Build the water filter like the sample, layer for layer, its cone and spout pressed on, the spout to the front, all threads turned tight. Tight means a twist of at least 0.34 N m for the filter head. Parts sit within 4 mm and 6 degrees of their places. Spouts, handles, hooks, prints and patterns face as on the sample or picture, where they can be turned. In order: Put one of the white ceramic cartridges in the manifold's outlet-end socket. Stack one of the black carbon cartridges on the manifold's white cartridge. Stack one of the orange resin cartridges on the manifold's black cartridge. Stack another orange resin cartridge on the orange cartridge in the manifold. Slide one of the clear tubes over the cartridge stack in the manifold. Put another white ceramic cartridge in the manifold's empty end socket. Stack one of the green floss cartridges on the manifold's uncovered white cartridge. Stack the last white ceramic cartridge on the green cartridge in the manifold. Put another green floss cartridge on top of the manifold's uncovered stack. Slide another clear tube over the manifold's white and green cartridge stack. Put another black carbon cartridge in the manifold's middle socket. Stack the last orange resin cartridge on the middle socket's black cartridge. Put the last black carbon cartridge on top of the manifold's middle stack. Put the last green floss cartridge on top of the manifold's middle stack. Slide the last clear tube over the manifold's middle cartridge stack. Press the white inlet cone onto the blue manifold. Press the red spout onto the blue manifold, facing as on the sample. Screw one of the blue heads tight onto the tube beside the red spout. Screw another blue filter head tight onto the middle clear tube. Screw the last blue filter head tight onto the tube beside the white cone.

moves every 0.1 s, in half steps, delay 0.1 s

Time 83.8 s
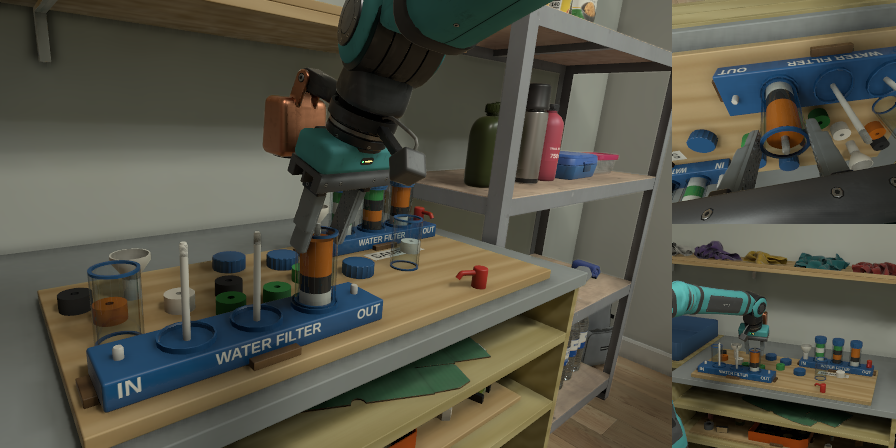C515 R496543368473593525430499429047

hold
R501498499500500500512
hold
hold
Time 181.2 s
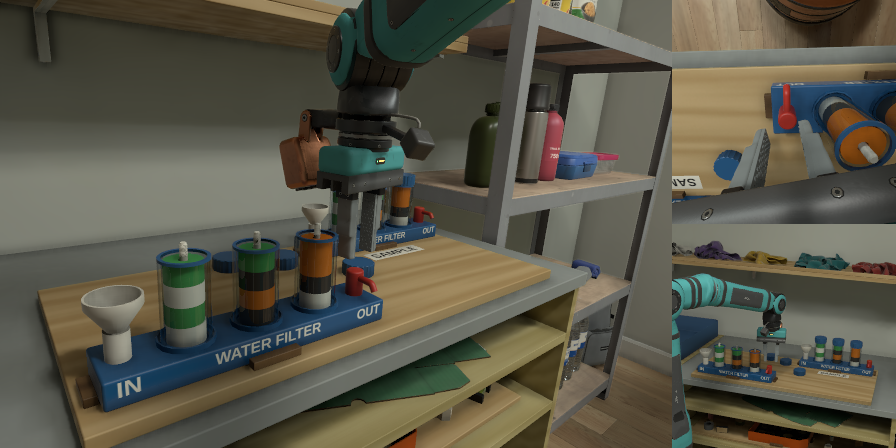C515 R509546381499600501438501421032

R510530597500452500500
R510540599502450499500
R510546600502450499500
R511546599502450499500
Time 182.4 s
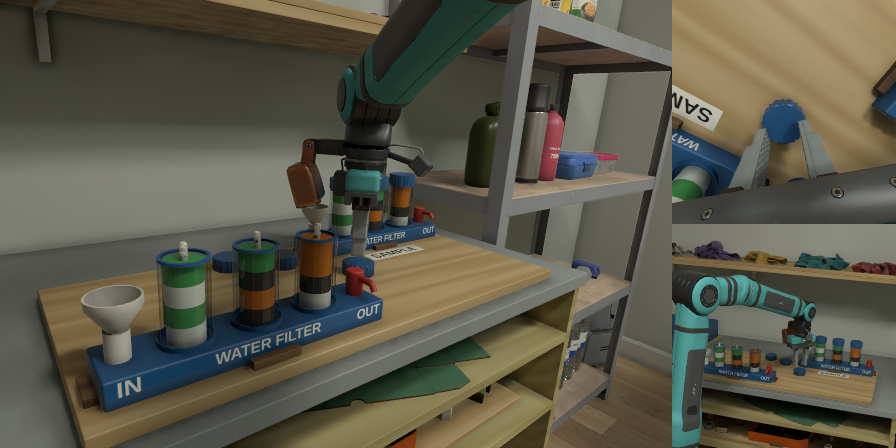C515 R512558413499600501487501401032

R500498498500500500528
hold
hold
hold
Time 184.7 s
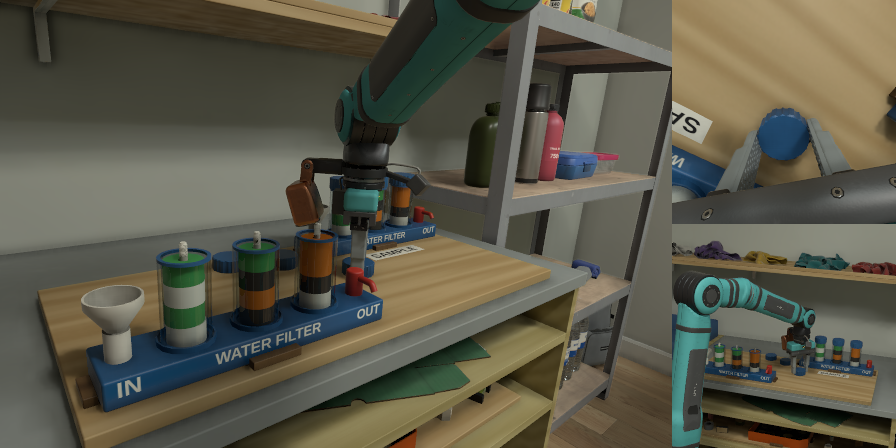C515 R512564413500600500488500401048

R478414434500474500500
R472406416500466500500
R469404408500462500500
R469404404500460500500
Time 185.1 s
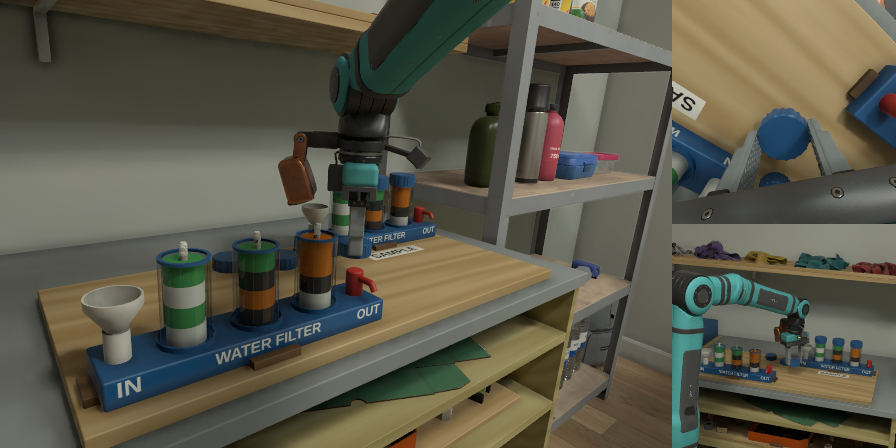C515 R508552403500600501502501400048

R468406403500460500500
R467406402500462500500
R467406402498462500500
R468412399498460500500
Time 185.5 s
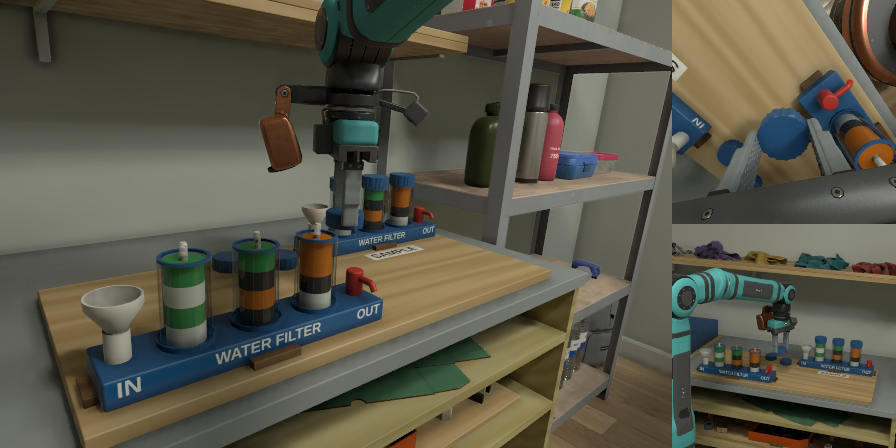C515 R503537388500600501523501403048

R467424398498458499500
R469450402500460500500
R473474415499466502500
R481492441499476502500
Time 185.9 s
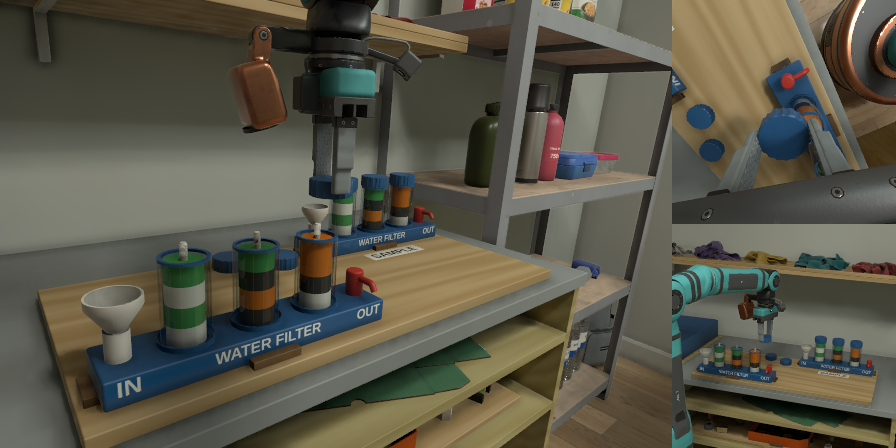C515 R498526373501600501544501410048

hold
hold
hold
hold
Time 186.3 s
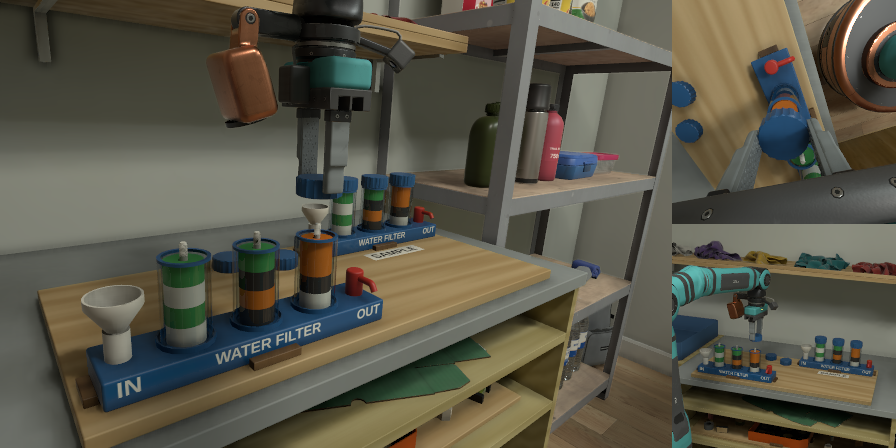C515 R496526368500600500551501414048

R502526497
R502552497
R501562498
R501552498
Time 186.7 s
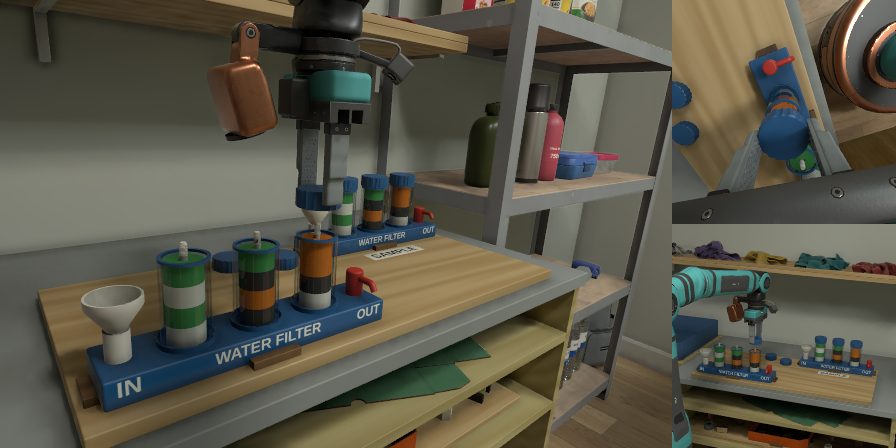C515 R496531368500600500551501414048

R501530498
hold
hold
hold
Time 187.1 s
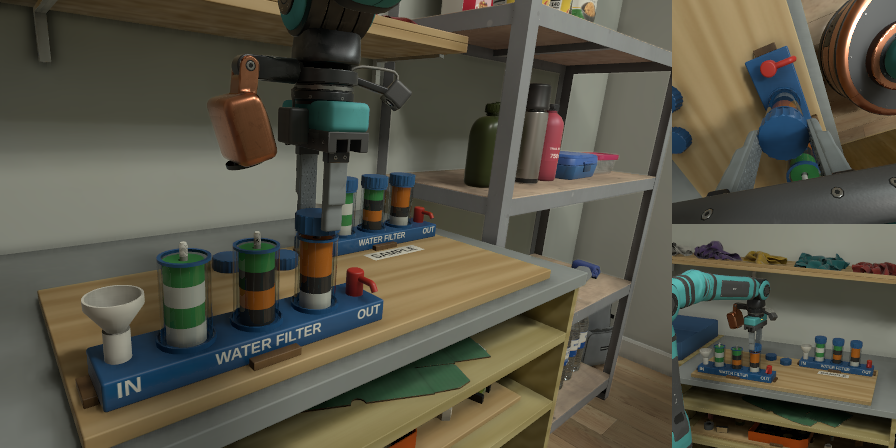C515 R496536368500600501551501414048

R501500498500546500500
R501500498500592500500
R501502498500632500500
R501504498500648500500
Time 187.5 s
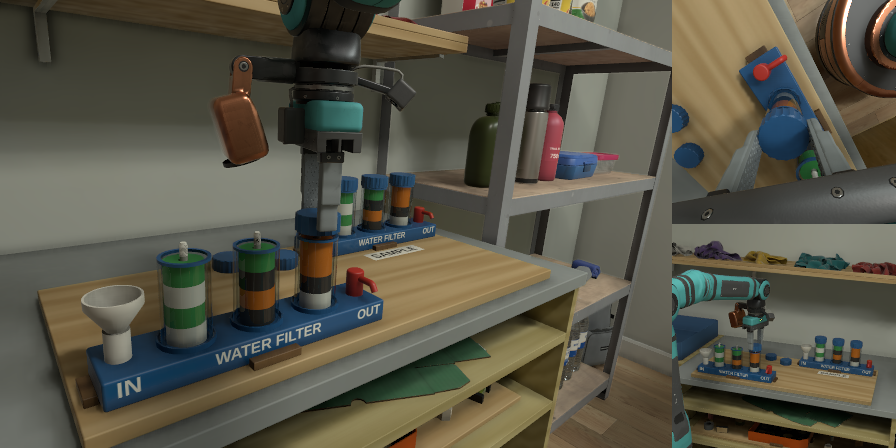C515 R496536368500600500517500401048

R500504498500652500500
R500504498500654500500
R501504498500654500500
R502504499500654500500
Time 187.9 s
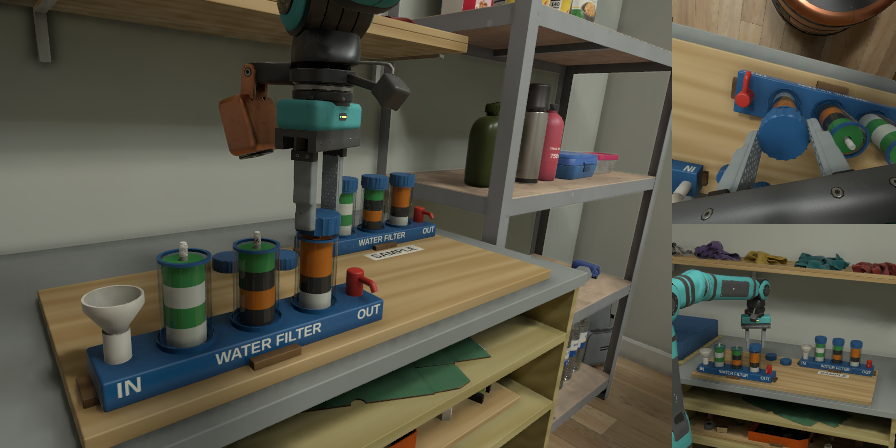C515 R496536368500600500448500415048

R502504499501654502500
R501504498502654501500
R501504498502654501500
R501504498499654502500
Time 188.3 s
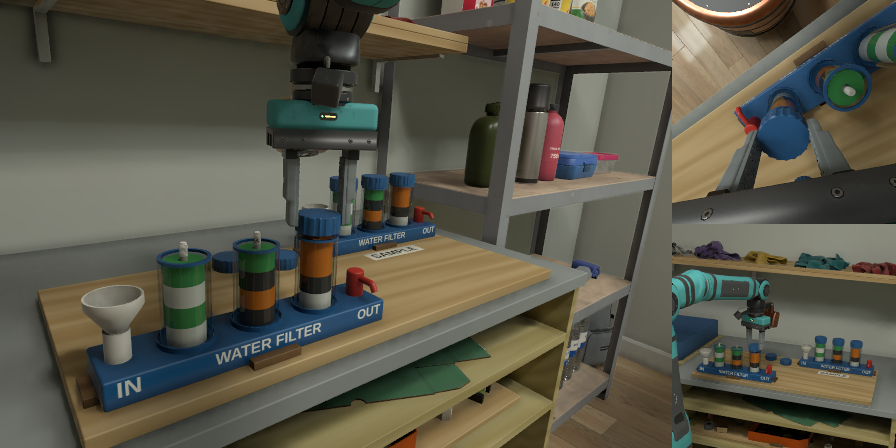C515 R496536368500600501400500491048

R500504498500654502500
R500504498500656502500
R501504497501656502500
R502504499501656502500
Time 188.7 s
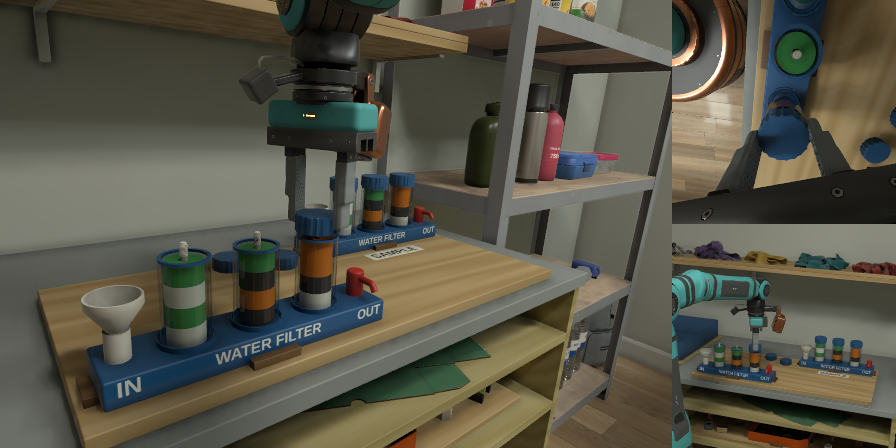C515 R496536368500600500420500559048

R501504499501654501500
R501504498502654501500
R500504500502654501500
R500504498502654500500
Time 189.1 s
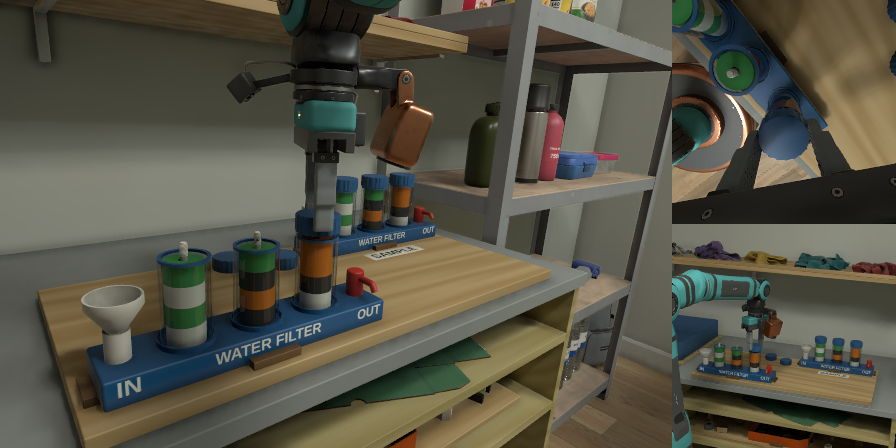C515 R496536367500600500500500600048

R500504500502654500500
R500504498502648500500
R502504499503610501500
hold
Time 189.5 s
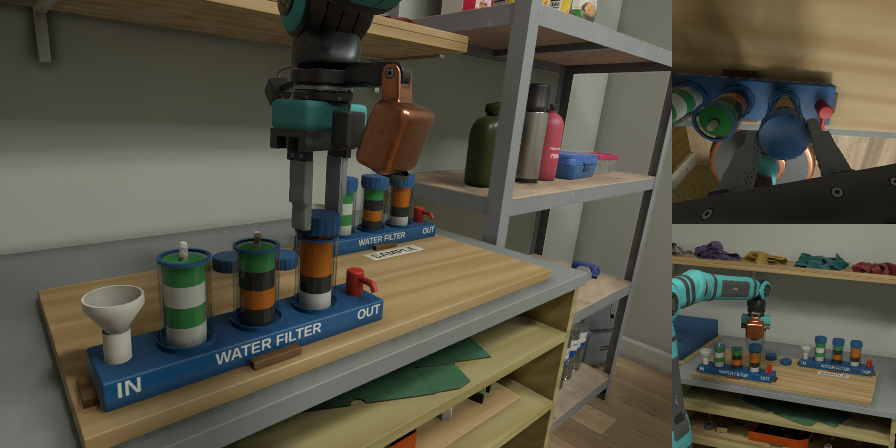C515 R496536368500600500570500571048

R501504499
hold
hold
hold
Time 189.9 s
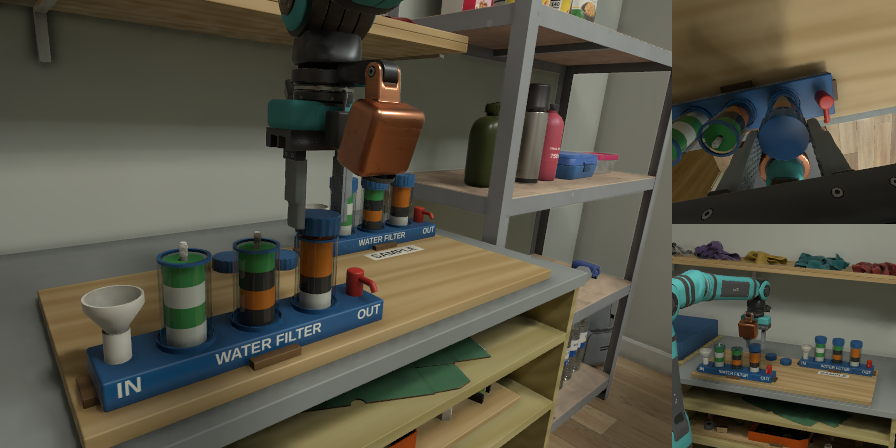C515 R496536368499600500578500563048

R501498498500500500500
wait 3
R501500498501454498511
R501502498501408498500
R501500498501368498500
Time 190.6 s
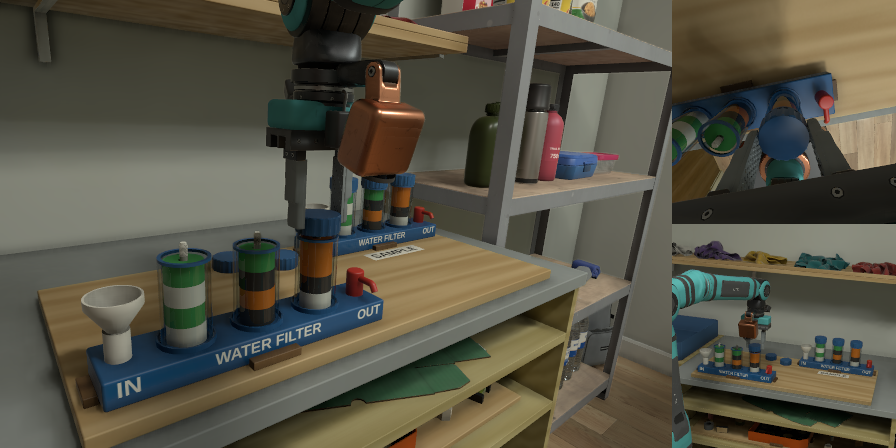C515 R496536368500600500571500570058

R502498499502354499500
R501496497500348500500
R501496497500346500500
R500496498500346500500
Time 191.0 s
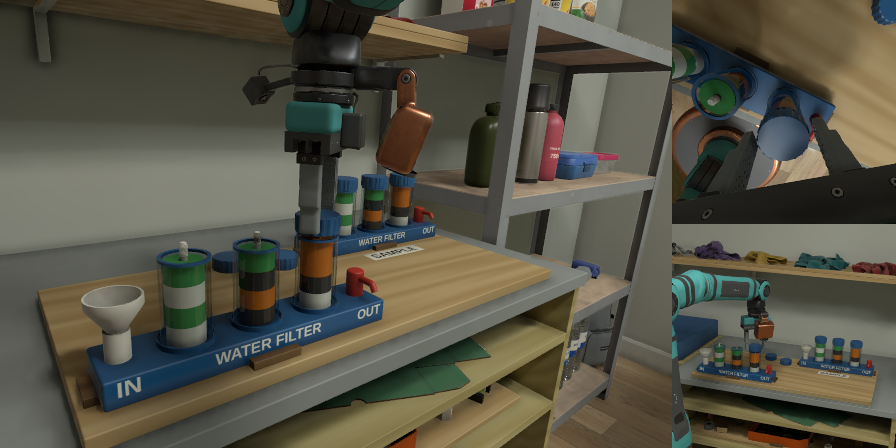C515 R496536368500600500502500600059

R500496498502346500500
R501496498502346499500
R501498498501346498500
R501498498501346498500
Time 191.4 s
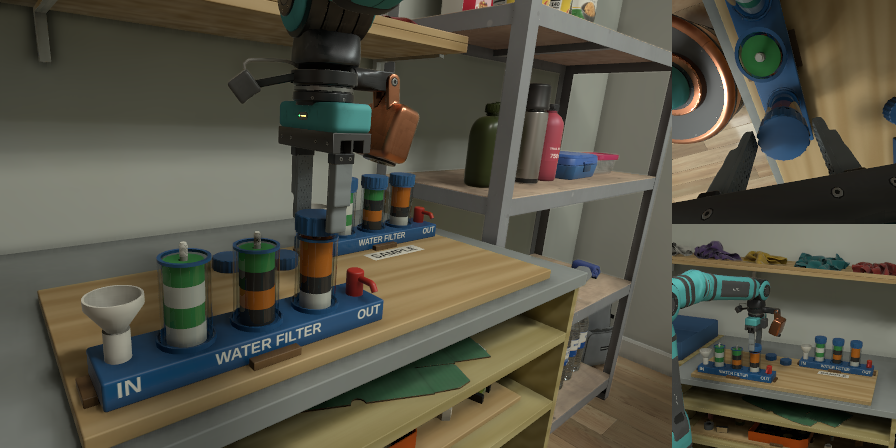C515 R496536368500600500427500569059

R502498499500346500500
R502498499500346500500
R501498498500346500500
R500498498500346500500
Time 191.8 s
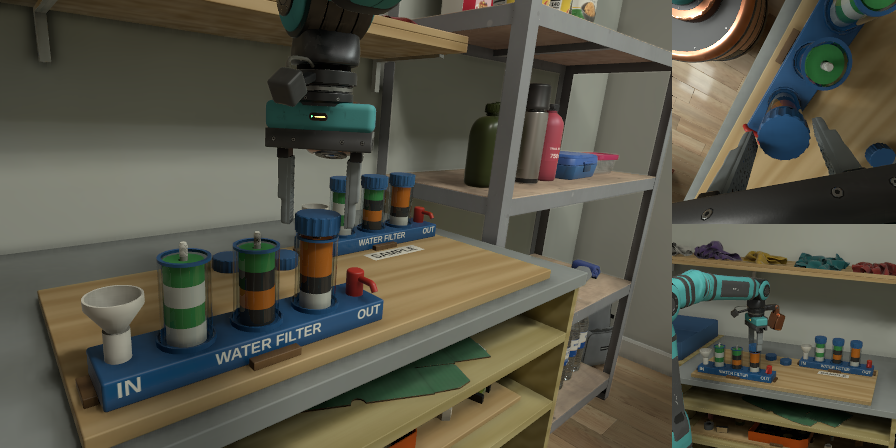C515 R496536368500600500400500492059

R500498498500346500500
R501498498500346500500
R501498498500346500500
R501498499500346500500
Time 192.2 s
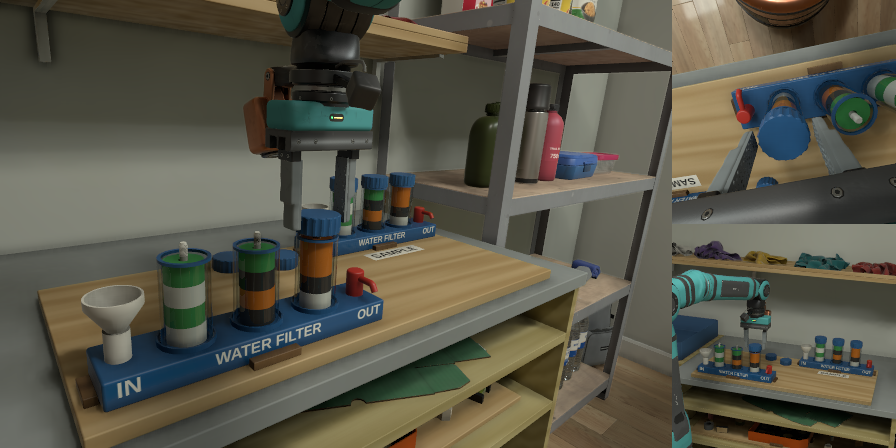C515 R496536368500600500439500421059

R502498499500346500500
R501498497500346500500
R500498498500346500500
R500498498500346500500
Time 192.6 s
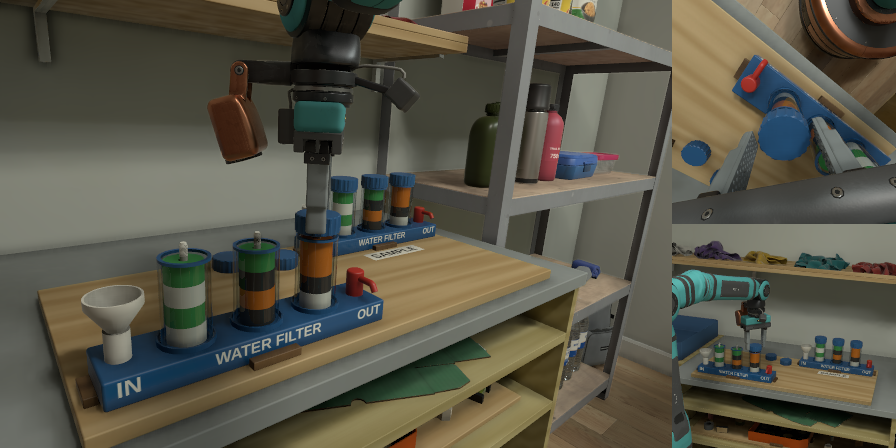C515 R496536368500600501517501401059

R501498498500346500500
R501498498501346498500
R501498498500346497500
R502498499500344497500
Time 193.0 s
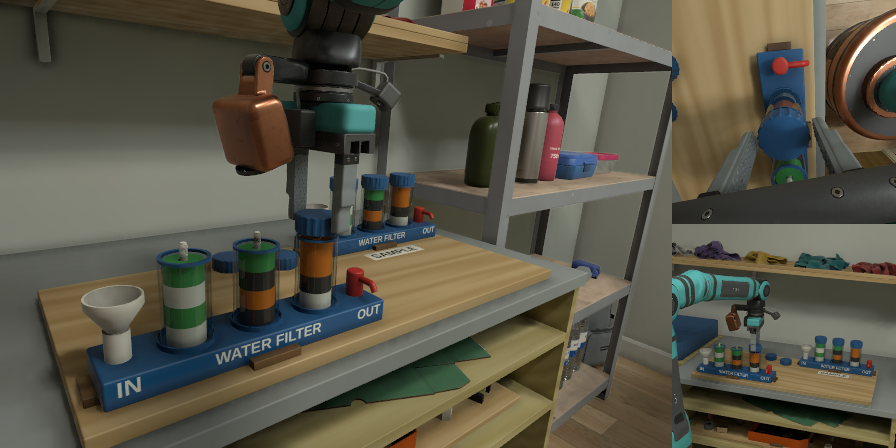C515 R496536367500600501584501446059

R502498499499352498500
R500498498500392500500
R500498498500438500500
R500498498500474500500
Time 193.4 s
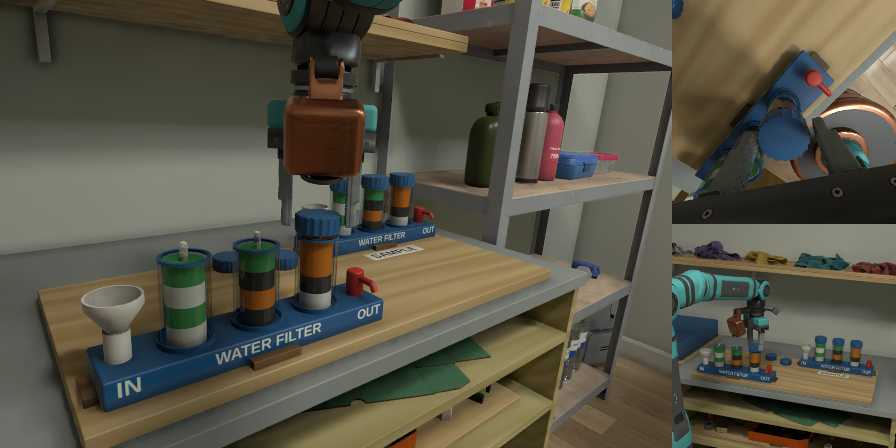C515 R496536368500600501599500516059

hold
hold
hold
R500498498500546500483
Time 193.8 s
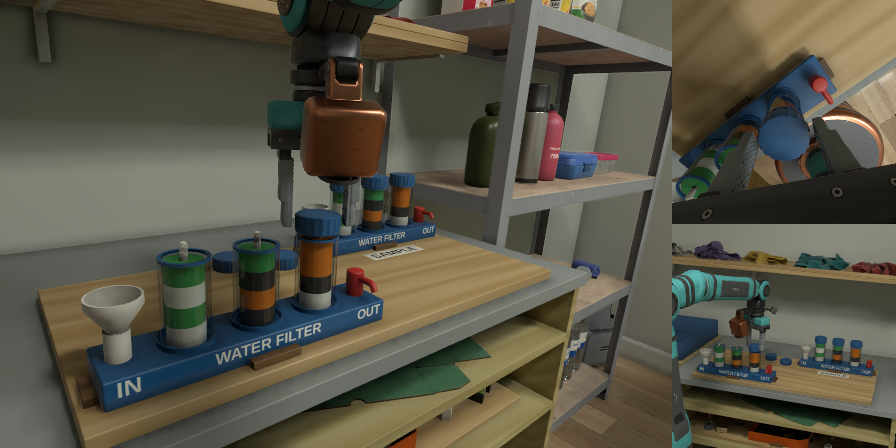C515 R496536367500600500597500523059

R500498498500594500500
R500498498500632500500
R500498498500648500500
R502498498500652502500
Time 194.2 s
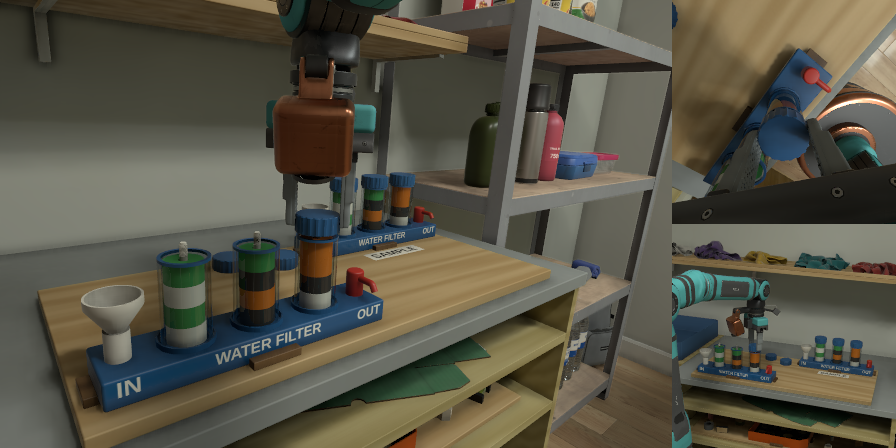C515 R496536367500600500597500477048

R502498499501654502493
R502498499501654502500
R501498499501654501500
R501498498502654501500
